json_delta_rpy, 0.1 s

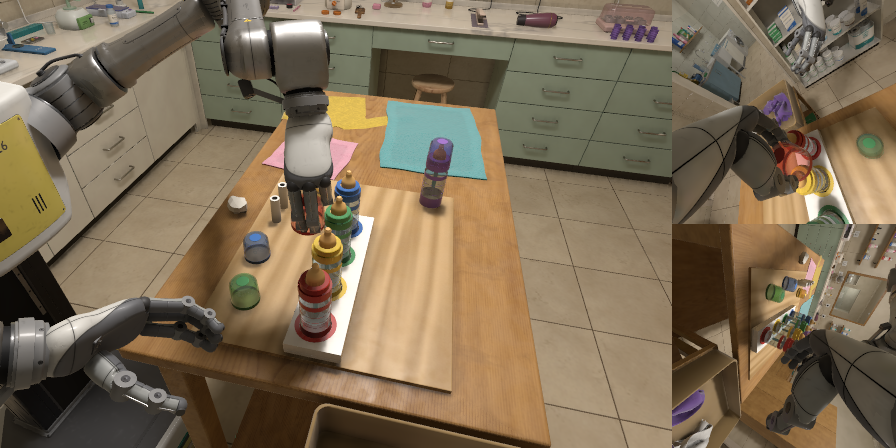R 624 -161 1054, 90 11 -42, -19 97 -16, 78, tips 11 4 134, 24 98 135, 6 98 135, -12 99 132. L 658 122 1093, 6 17 -98, -38 91 14, 43, tips 14 -21 134, 26 -80 135, 7 -79 135, -11 -47 60. Base. Camera 858 -357 1499, -24 73 -64, 94 33 2

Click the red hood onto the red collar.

{"right": {"grip": 0.75}, "left": {"position": {"x": 10.3, "y": -19.3, "z": -3.0}, "rotation": {"roll": 1.1, "pitch": 0.5, "yaw": 0.0}, "grip": 0.27}}
